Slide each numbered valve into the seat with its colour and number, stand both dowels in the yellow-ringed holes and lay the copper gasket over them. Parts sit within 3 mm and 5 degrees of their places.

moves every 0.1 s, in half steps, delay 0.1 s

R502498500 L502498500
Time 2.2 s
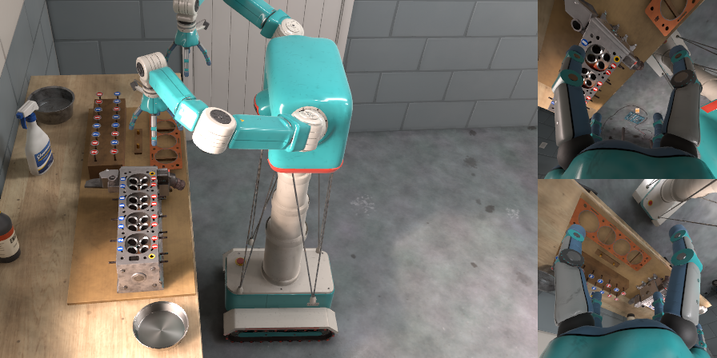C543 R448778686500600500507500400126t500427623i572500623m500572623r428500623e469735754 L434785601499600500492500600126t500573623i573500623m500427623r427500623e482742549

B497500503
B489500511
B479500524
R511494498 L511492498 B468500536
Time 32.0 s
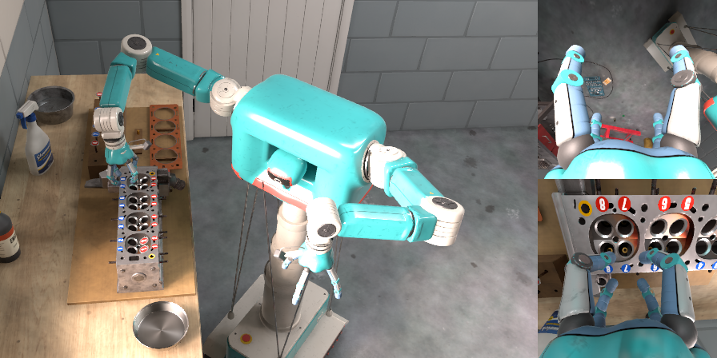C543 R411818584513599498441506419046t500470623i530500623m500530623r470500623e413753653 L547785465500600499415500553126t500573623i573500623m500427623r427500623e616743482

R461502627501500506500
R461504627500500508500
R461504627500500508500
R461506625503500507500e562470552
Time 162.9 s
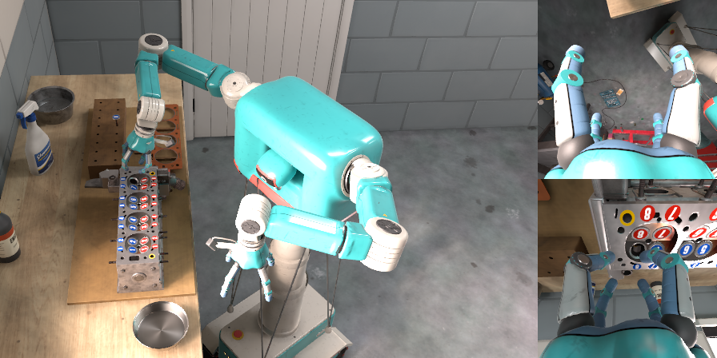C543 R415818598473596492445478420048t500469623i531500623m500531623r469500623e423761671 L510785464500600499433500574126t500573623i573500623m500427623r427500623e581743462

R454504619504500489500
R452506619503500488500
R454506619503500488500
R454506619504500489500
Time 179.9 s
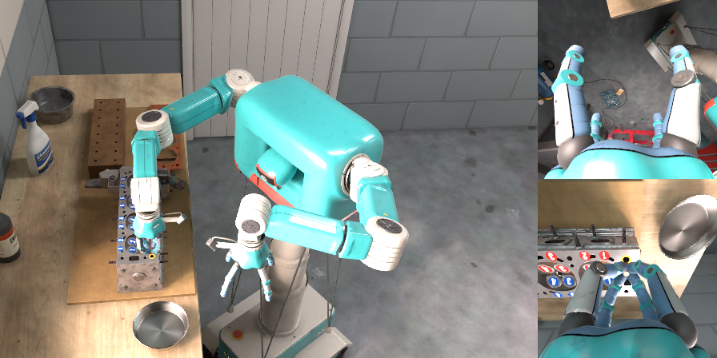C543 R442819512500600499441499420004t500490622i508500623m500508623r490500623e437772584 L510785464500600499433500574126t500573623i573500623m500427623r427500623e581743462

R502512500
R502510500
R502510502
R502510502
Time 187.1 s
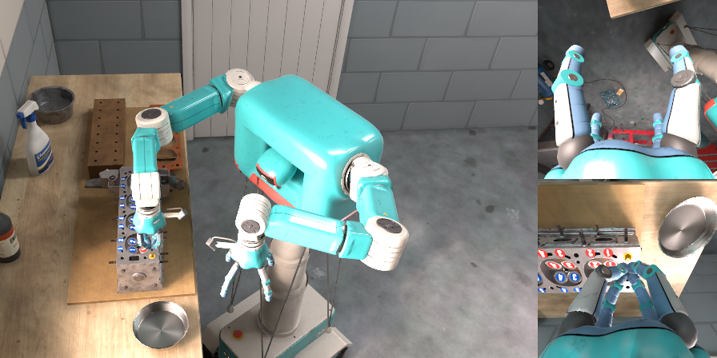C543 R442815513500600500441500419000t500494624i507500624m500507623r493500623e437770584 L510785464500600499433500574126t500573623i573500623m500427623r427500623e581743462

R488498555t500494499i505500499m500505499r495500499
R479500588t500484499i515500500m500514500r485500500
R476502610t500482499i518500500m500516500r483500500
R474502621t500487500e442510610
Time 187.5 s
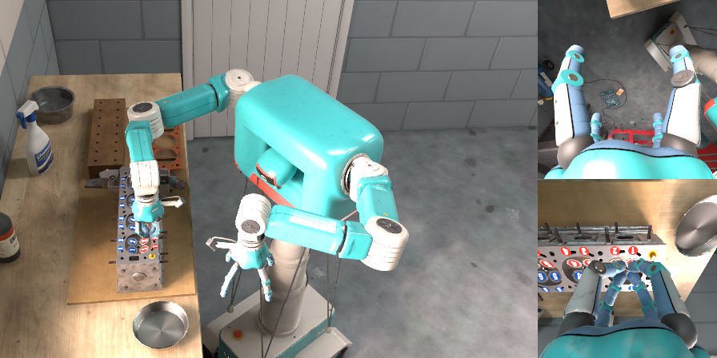C543 R439815527500600499441500419016t500484623i514500623m500514623r486500623e429773594 L510785464500600499433500574126t500573623i573500623m500427623r427500623e581743462

R473502625i508500500
R473502625r497500500
R473502625
R474502623t500501500i499500500
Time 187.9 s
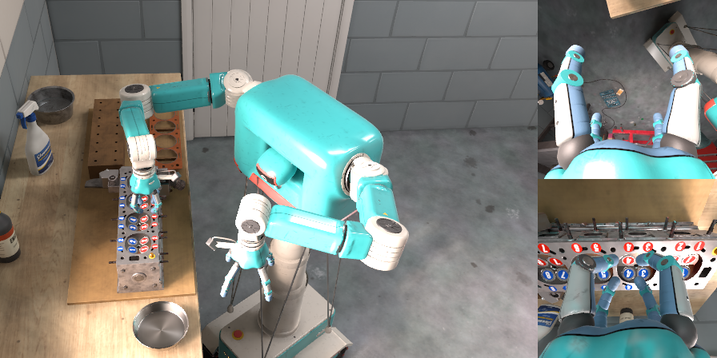C543 R433816553500600499441499420035t500475623i525500623m500524623r475500623e418775620 L510785464500600499433500574126t500573623i573500623m500427623r427500623e581743462

R474502623i499500500r501500500
R474502623
R474502623
R474502623
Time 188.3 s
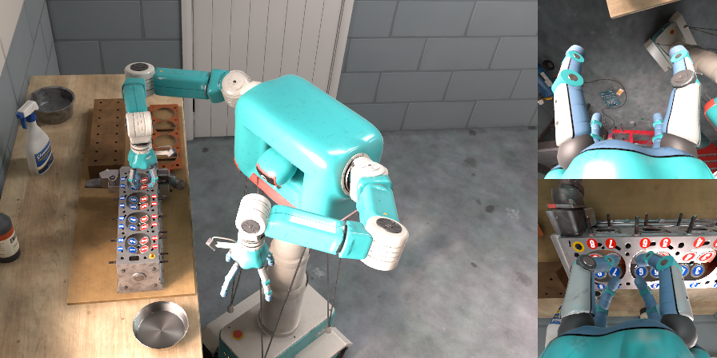C543 R427817580500600500441500419035t500476623i524500623m500524623r476500623e416774648 L510785464500600499433500574126t500573623i573500623m500427623r427500623e581743462

R474502623e544450628
R474504623e559438625
R471508625e574422614
R472514623
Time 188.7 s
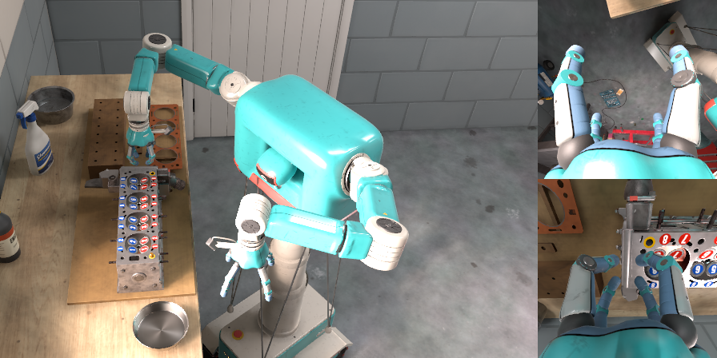C543 R421819607501600500441500419035t500476623i524500623m500524623r476500623e425763676 L510785464500600499433500574126t500573623i573500623m500427623r427500623e581743462

R472518621500500502500
R474526621
R472532619
R471536616
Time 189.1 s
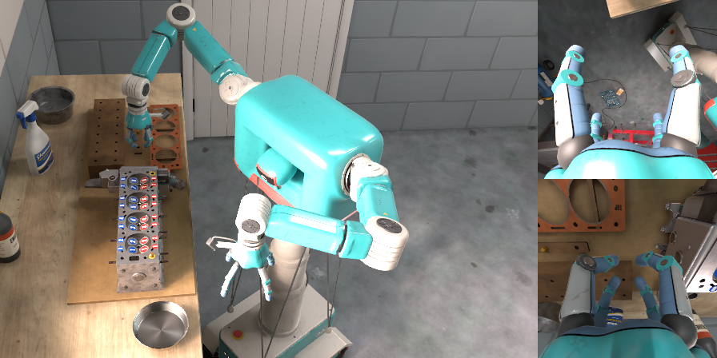C543 R415824634500600499441500419035t500476623i524500623m500524623r476500623e443744693 L510785465500600499433500574126t500573623i573500623m500427623r427500623e581743462

R473538617
R473540617502500500500
R473540617
R473540617
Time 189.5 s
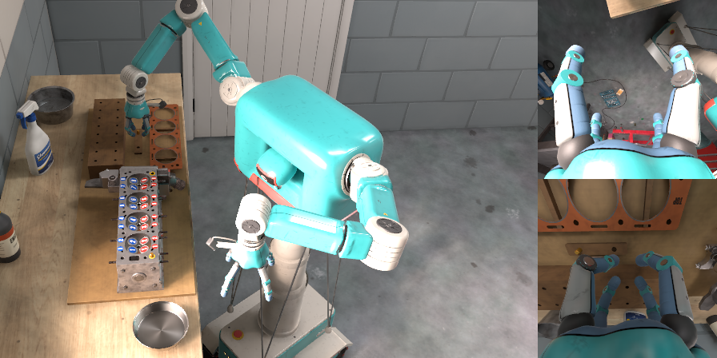C543 R408833659500600500441500419035t500476623i524500623m500524623r476500623e452735695 L510785464500600499433500574126t500573623i573500623m500427623r427500623e581743462

R476542611
R481548588
R487552559
R494540529
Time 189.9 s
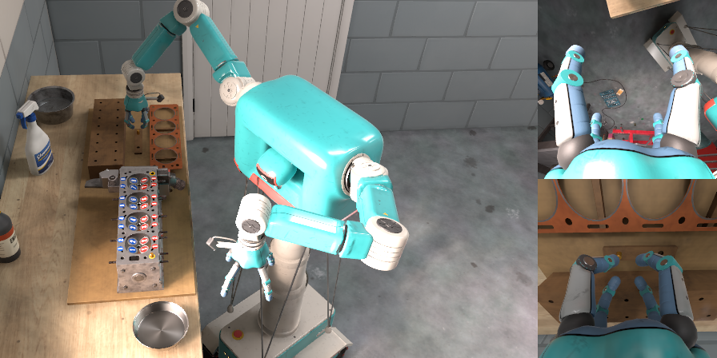C543 R404843681501600500441500419035t500476623i524500623m500524623r476500623e452737696 L510785465499600499433500574126t500573623i573500623m500427623r427500623e581743462

R498522508
hold
R502500498
R502498500
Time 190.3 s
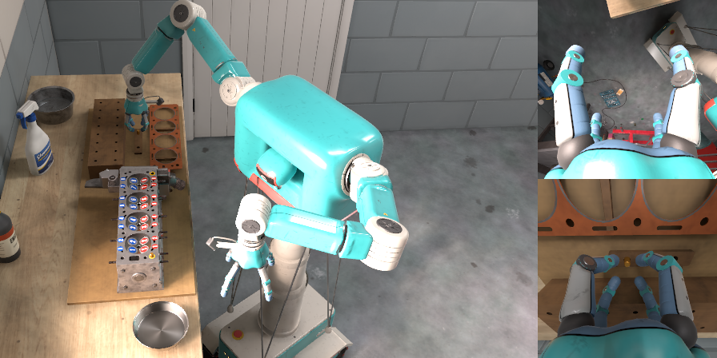C543 R403848683500600500441500419035t500476623i524500623m500524623r476500623e449740696 L510785464500600499433500574126t500573623i573500623m500427623r427500623e581743462

hold
R502500500t500504500i496500500m500496500r504500500
R502506500i495500500m500495500r505500500
R502514500t500504500i495500500r505500500
R502520500t500504500i495500500m500495500r505500500
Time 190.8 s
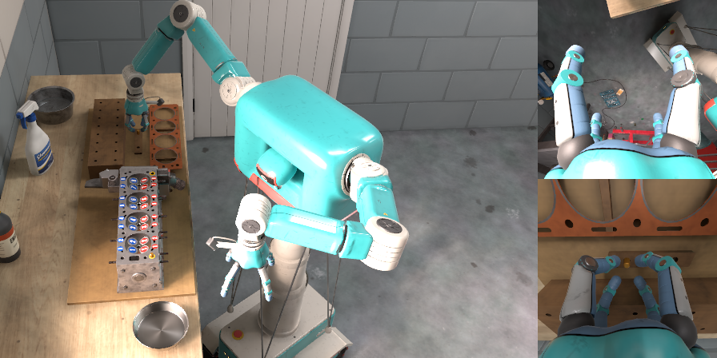C543 R403849683501600500441500419030t500479623i522500623m500522623r478500623e449741696 L510785464500600499433500574126t500573623i573500623m500427623r427500623e581743462

R502522500t500504500i495500500m500495500r505500500
R500514500t500504500i495500500m500495500r505500500
R500506502t500504500i495500500m500495500r505500500
R500500500t500504500i495500500m500495500r505500500
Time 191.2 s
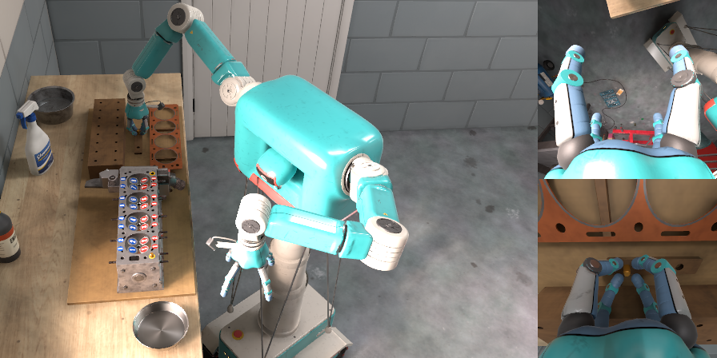C543 R403853683501600500441501419020t500483623i516500623m500517623r484500623e447744696 L510785465500600499433500574126t500573623i573500623m500427623r427500623e581743462

Rt500504500i494500500m500495500r505500500
Rt500505500i494500500m500494500r506500500
Ri494500500m500494500r506500500
Rt500505500m500494499r502500499
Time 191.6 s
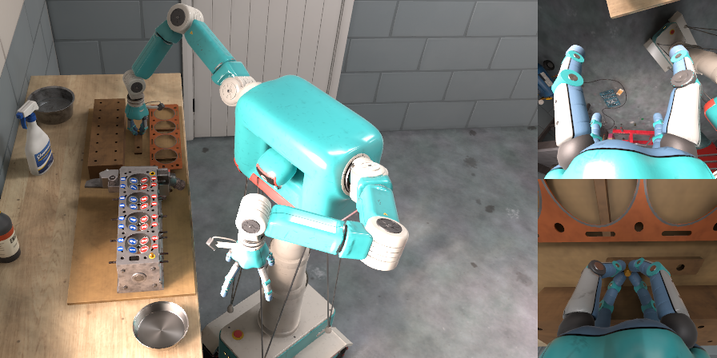C543 R403853683501600500441500419010t500488623i511500624m500511624r489500624e447744696 L510785464500600499433500574126t500573623i573500623m500427623r427500623e581743462

Rt500502499i495500497m500495497r505500497
Rt500507496i487500493m500488493r513500493
R502496502t500511493i481500488m500481488r520500488
R502484502t500509495i485500491m500485491r516500491
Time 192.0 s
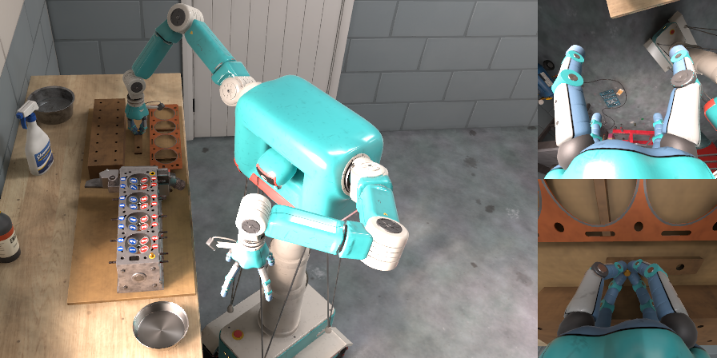C543 R403853683501600500441500419006t500490623i509500624m500510624r490500624e447744696 L510785464500600499433500574126t500573623i573500623m500427623r427500623e581743462

R502468500
R500440500t500508495i485500491
R498414498
R489394485
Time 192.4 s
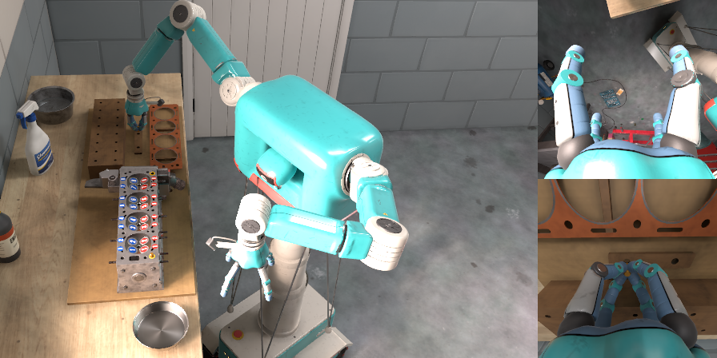C543 R403847683500600500441500419005t500491623i509500624m500509623r491500623e450739696 L510785465500600499433500574126t500573623i573500623m500427623r427500623e581743462

R481384465
R486390442
R499408420
R517432401
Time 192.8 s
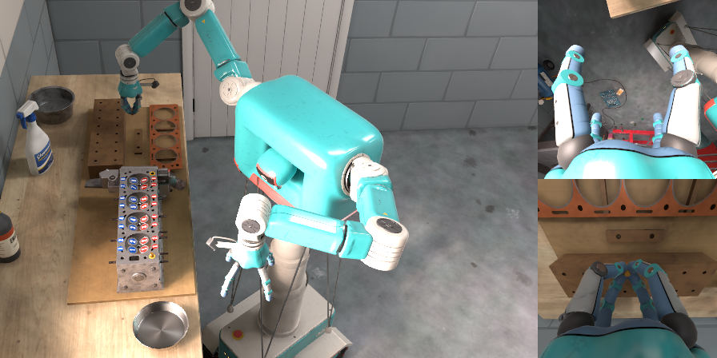C543 R400823675500600500441500419005t500491622i509500624m500509623r491500623e457731695 L510785465500600499433500574126t500573623i573500623m500427623r427500623e581743462

R532458388
R543480384
R550494382
R551498384
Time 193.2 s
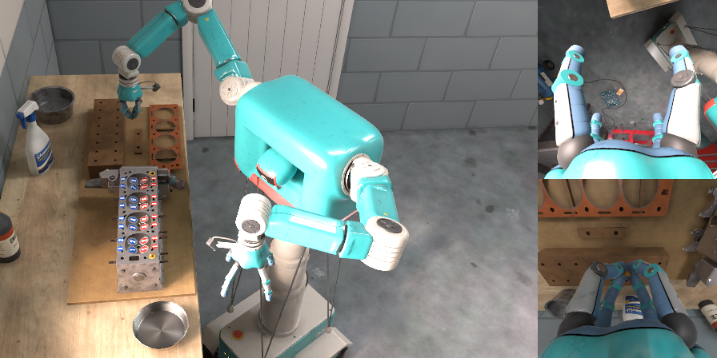C543 R406813652500600501441501419005t500491622i509500624m500509623r491500623e456730694 L510785464500600499433500574126t500573623i573500623m500427623r427500623e581743462

R551498384
R551498384
R549498384e404616461
R549498384
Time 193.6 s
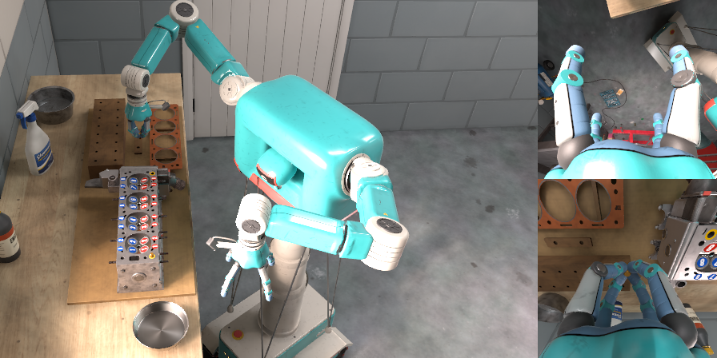C543 R417814626500600501441501419005t500491622i509500624m500509623r491500623e442745692 L510785464499600499433500574126t500573623i573500623m500427623r427500623e581743462

R549500384
R543508403
R534518429
R520520463
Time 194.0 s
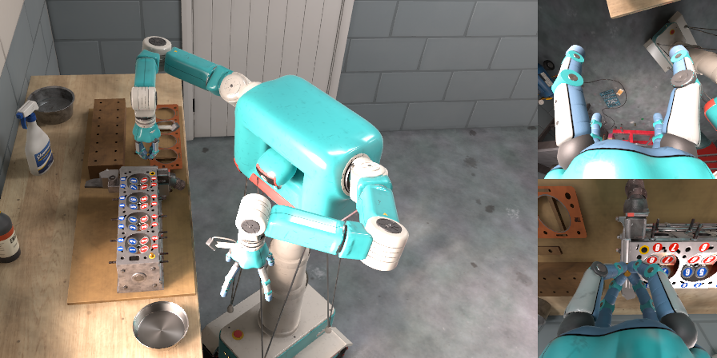C543 R427815602499600500441500419005t500491622i509500624m500509623r491500623e423767673 L510785464500600499433500574126t500573623i573500623m500427623r427500623e581743462

R508516490
R502506500
hold
hold
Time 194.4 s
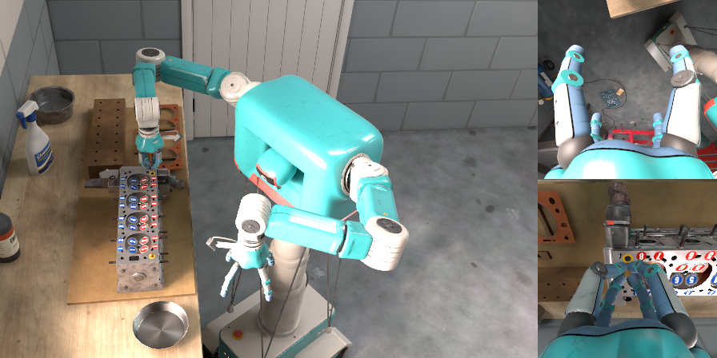C543 R429818597500600500441500419005t500491622i509500624m500509623r491500623e421772668 L510785465500600499433500574126t500573623i573500623m500427623r427500623e581743462

R502508502495500497500
R503516503491500494500
R503518503
R502514500
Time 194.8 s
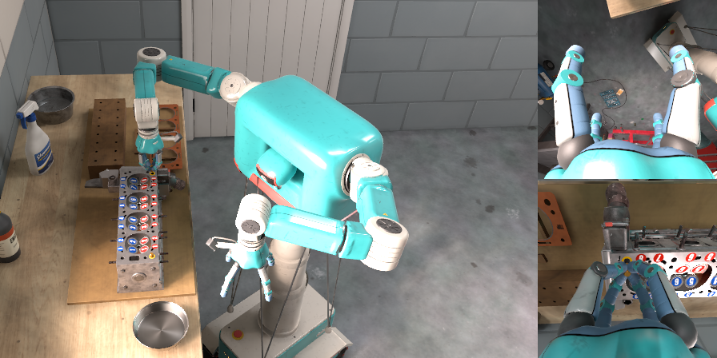C543 R430820597502600497441499419005t500491622i509500624m500509623r491500623e422772670 L510785464500600499433500574126t500573623i573500623m500427623r427500623e581743462

R502512500
R500510502
R502510502
R502512502t500509495i484500490r516500491
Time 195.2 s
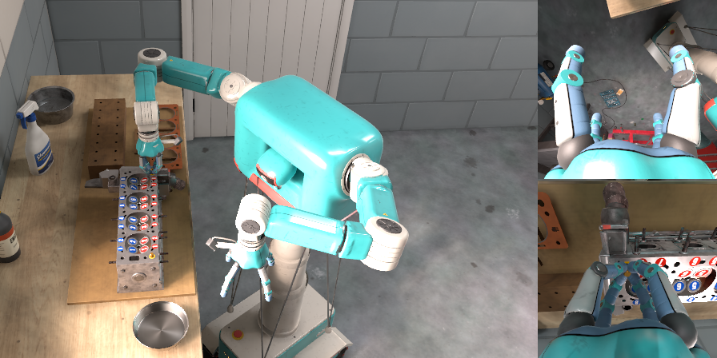C543 R430823597502600496441498419005t500491622i509500624m500509623r491500623e422774671 L510785464500600499433500574126t500573623i573500623m500427623r427500623e581743462

Rt500510494i482500488m499483489r518500489
Rt500511494i480500487m499482489r520500488
Rt500512493m499481488r520500487
hold
Rt500509495i484500491m500485492r515500491
Rt500503498i494500497m500495497r505500497
R502500502t500499500i501500500m500501500r499500500
Rt500498500i502500500m500502500r498500500
R500498502t500497500i503500500m500503500r497500500
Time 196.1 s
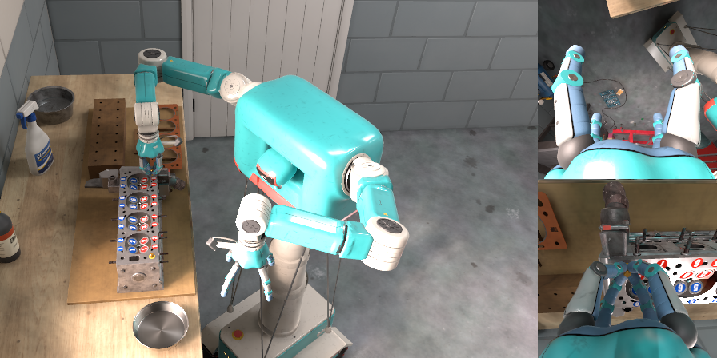C543 R430824597502600496441498419006t500490622i509500623m500510623r490500623e422774671 L510785464500600499433500574126t500573623i573500623m500427623r427500623e581743462

R500492500502500502500t500496500i504500500m500504500r496500500
R500484500503500503500
R502480500505500503500i504500500m500503500r496500500
R502482500505500503500r498500500
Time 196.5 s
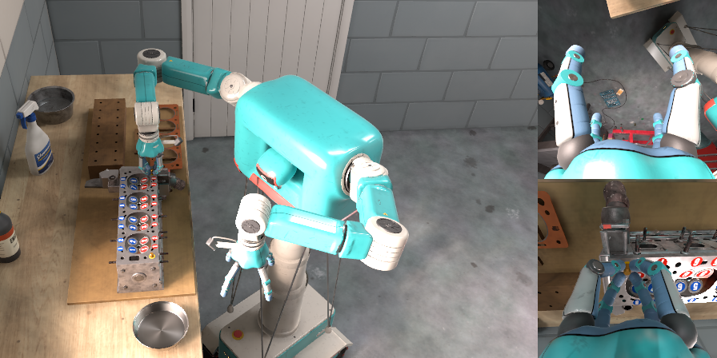C543 R430823597501600498441499419014t500486622i513500623m500513623r486500623e421774670 L510785464500600499433500574126t500573623i573500623m500427623r427500623e581743462

R502488502t500499501
Rm500501500
hold
hold
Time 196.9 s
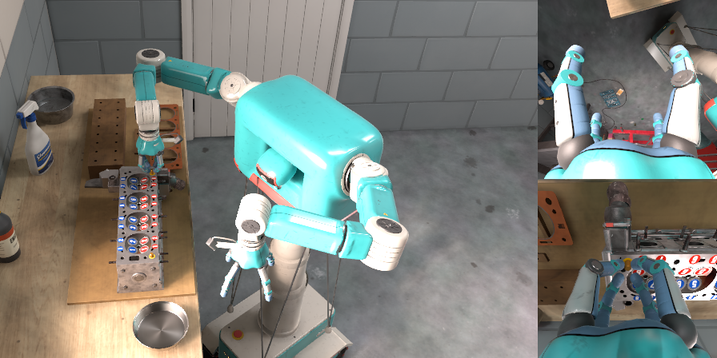C543 R430821597500600500441500419017t500485623i516500623m500515623r485500623e421773668 L510785464500600499433500574126t500573623i573500623m500427623r427500623e581743462

Rt500505500i495500500m500496500r504500500
R500498500i494500500m500495500r505500500
Rt500506500m500495500r505500500
Rt500506500i494500500m500494500r506500500
R502496500t500505500i494500500m500494500r506500500
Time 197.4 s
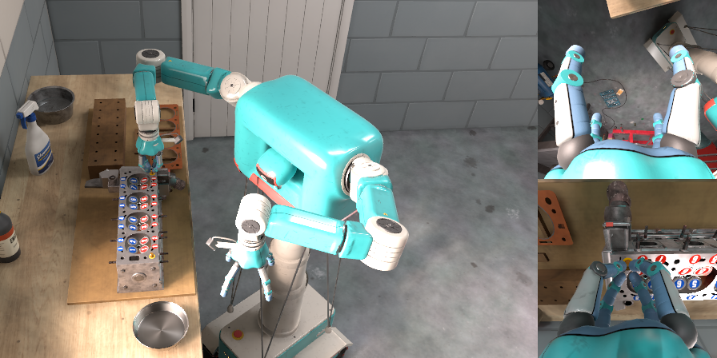C543 R430821597500600500441500419009t500489623i512500624m500512623r488500623e421773668 L510785464500600499433500574126t500573623i573500623m500427623r427500623e581743462

R502498500t500506500i494500500m500494500r506500500
R502504500i494500499m500494499r507500499
R502508500t500510494i486500491m500487492r514500492
R500512500t500508495i488500493m500490494r511500493
